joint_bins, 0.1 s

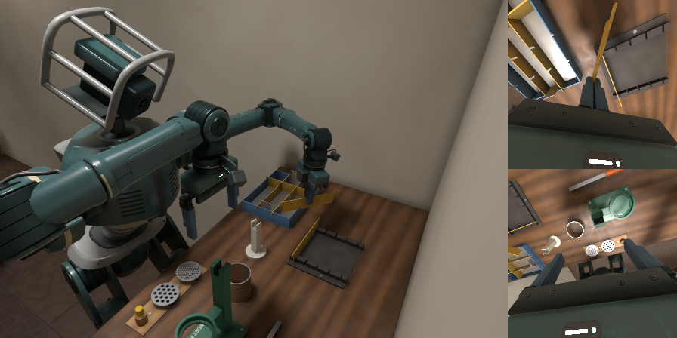R joints 123 19 -87 99 -57 98 -97, 352 -19 307, 0 0 -100, 0 -100 0, 110. L joints 89 82 -83 115 -85 96 91, 366 382 124, -3 -3 -100, 84 -54 -1, 2. Torso joints 324. Base. Camera 739 -400 741, -51 69 -51, 80 60 1

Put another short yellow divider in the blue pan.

128 128 128 128 128 128 128 255 128 136 129 133 129 129 109 0 128 128 128 128
